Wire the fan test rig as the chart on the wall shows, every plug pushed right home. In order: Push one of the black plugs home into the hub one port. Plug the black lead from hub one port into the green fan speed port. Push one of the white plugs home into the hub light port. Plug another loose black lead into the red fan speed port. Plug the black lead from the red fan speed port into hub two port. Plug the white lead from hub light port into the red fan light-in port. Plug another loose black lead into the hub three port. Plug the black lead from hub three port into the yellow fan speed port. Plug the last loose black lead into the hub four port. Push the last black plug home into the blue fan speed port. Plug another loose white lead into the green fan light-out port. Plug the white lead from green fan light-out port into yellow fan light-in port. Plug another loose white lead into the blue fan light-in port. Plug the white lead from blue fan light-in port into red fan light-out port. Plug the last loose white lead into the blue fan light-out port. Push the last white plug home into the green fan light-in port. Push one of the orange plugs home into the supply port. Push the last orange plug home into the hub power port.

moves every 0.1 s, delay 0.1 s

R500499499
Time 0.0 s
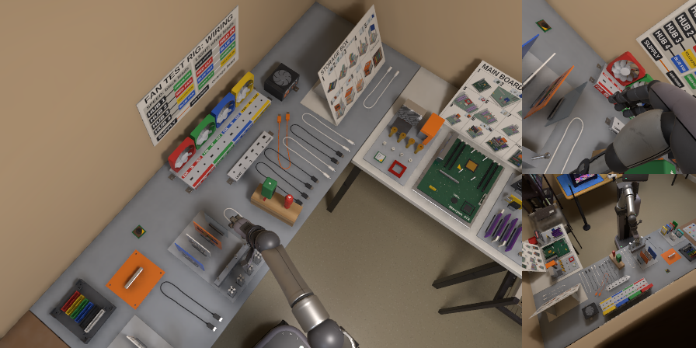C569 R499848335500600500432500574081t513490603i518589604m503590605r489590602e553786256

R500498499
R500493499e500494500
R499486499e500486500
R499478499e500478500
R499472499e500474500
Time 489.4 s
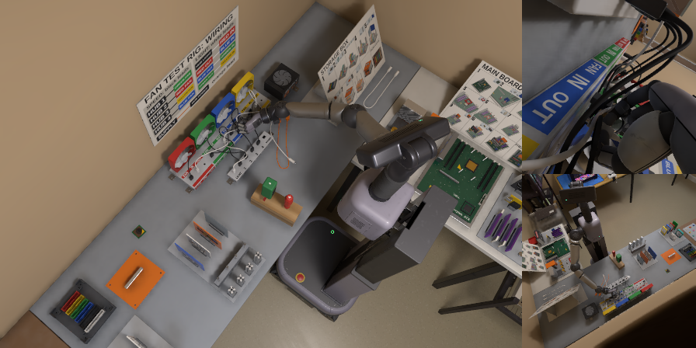C569 R492899463417542536458496409001t514529592i516547593m506539552r492537546e602850448

hold
R498501499
R499501499
R500502499
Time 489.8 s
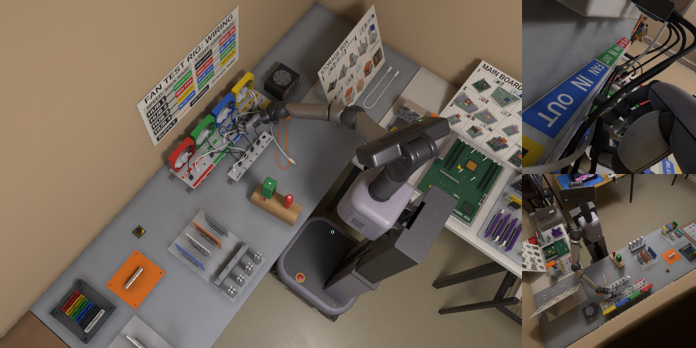C569 R491900463416541536459495409001t514529591i515547593m506539552r492537546e601852447

R500502499t504523484i505478482m500499501
R500503499t505526481i506476478
Rt506528478i507474475
Rt507530474i508472471
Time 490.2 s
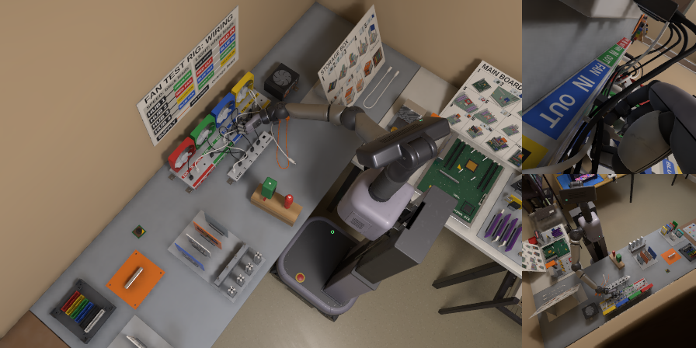C569 R491900463416541536458495409000t513530591i515547593m506538552r492537546e601852447

Rt508532470i509471467
Rt508532468i509470465
Rt508532469
hold
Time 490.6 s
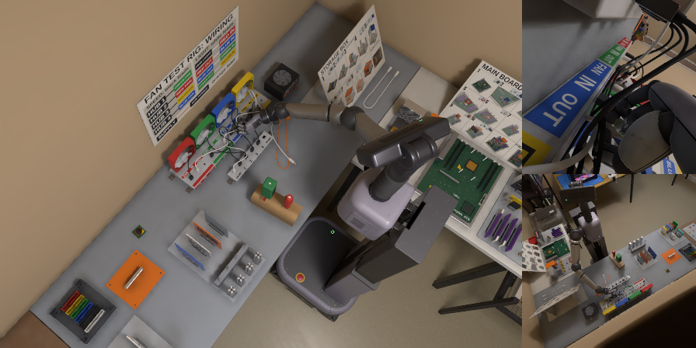C569 R492901463416541537458495409000t513532591i515550593m506538552r492537546e601852447

hold
R500502497499500500500
R500503497
R500504497498500501500
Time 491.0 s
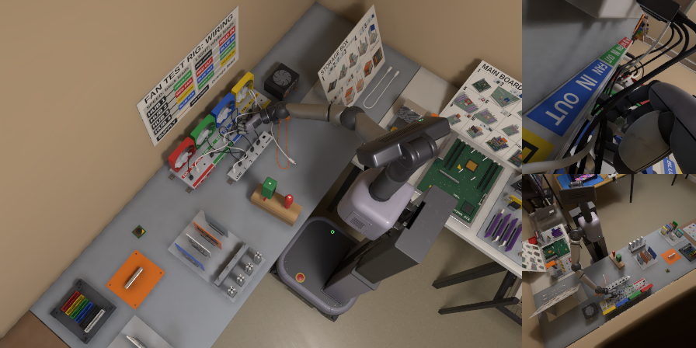C569 R492901463416541537458496409000t512534591i515551593m506538552r492537546e601852447

R500506497497499501500
R500507498
R500508498
R499508498499500500500
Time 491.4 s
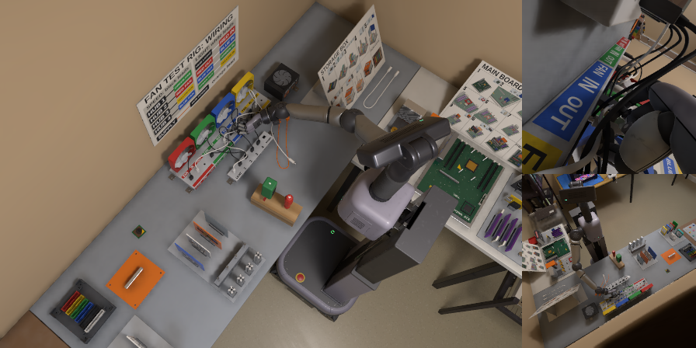C569 R492902463416541535459493409000t511535590i515552593m506538552r492537546e601854445

R500509499
Rt511527472i510465465
hold
hold
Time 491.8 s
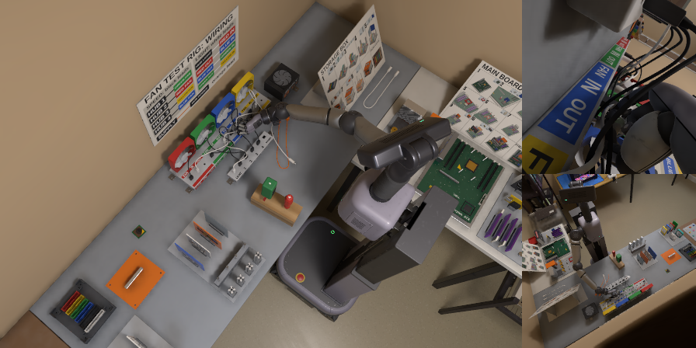C569 R492902463415540535459492409000t509536589i515553593m506538552r492537546e600855444

hold
R499503498
R499500498
R499497498
R499495498
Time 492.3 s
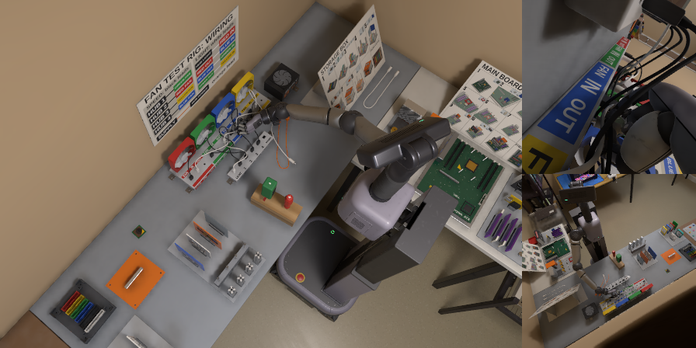C569 R492902463416541535458492409000t509536589i515553593m506538552r492537546e600855444

R499492498
R499489497
R499483497500499498500e504492507
R498480497500499494500
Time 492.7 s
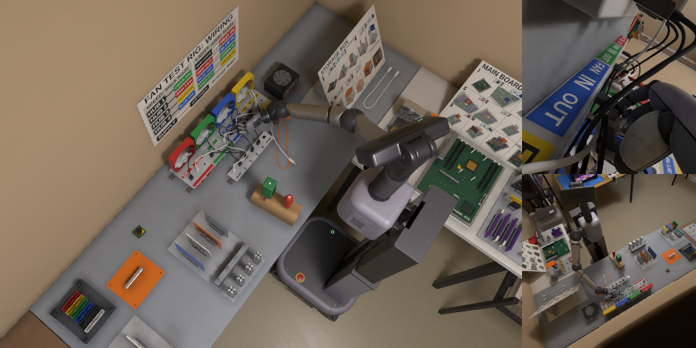C569 R492900463416541535459492409000t511536590i515553593m506538552r492537546e601854445

R498478499499500491500t509524476i509466470
R497479498499500490500t508522480i508468475m500501498r500500499
R498481499499500491500t507519485i507470480r500501498
R499485498500500493500t505515488i506474485
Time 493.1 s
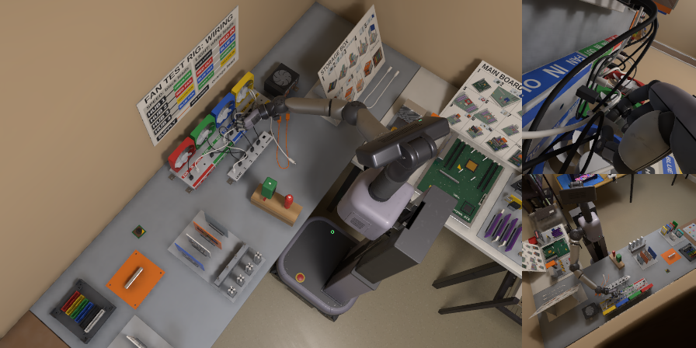C569 R491894463419548534458494409000t513535590i515553592m506538552r492537546e602848450

R500491499500500496500t504514489i505476486r499500500
R500495499m500500501r500500501
R500498499
hold
